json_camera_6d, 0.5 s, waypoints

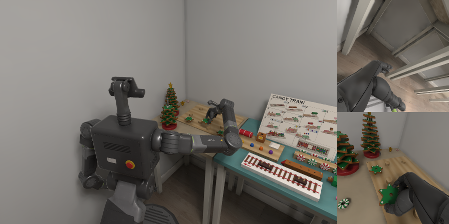R 284 61 1366, -36 82 44, -3 -49 87, 31, tips 15 14 124, 15 76 125, 6 44 69, -10 40 61, -21 40 56. L -120 589 1372, 86 39 -33, -41 15 -90, 96, tips 15 12 123, 21 -106 124, 4 -106 125, -13 -107 122, -28 -104 102. Base. Camera 1670, -6 -87 -49
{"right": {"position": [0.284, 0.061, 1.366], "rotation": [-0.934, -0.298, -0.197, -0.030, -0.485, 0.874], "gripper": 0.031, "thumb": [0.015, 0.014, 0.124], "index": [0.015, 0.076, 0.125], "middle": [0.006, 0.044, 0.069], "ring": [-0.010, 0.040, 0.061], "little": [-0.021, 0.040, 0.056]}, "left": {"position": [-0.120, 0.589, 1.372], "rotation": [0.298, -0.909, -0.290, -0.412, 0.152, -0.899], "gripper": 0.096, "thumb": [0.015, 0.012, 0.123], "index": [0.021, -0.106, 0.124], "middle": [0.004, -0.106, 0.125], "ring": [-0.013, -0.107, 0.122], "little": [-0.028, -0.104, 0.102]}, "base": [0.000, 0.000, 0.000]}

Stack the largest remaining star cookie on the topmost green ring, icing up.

{"right": {"position": [0.196, -0.025, 1.344], "rotation": [-0.924, -0.258, -0.283, -0.131, -0.482, 0.866], "gripper": 0.016, "thumb": [0.017, 0.037, 0.120], "index": [0.017, 0.054, 0.120], "middle": [0.006, 0.044, 0.066], "ring": [-0.010, 0.041, 0.057], "little": [-0.021, 0.040, 0.053]}, "left": {"position": [-0.120, 0.589, 1.372], "rotation": [0.298, -0.910, -0.289, -0.412, 0.151, -0.899], "gripper": 0.096, "thumb": [0.015, 0.012, 0.123], "index": [0.021, -0.106, 0.124], "middle": [0.004, -0.106, 0.125], "ring": [-0.013, -0.107, 0.122], "little": [-0.028, -0.104, 0.102]}, "base": [0.000, 0.000, 0.000]}
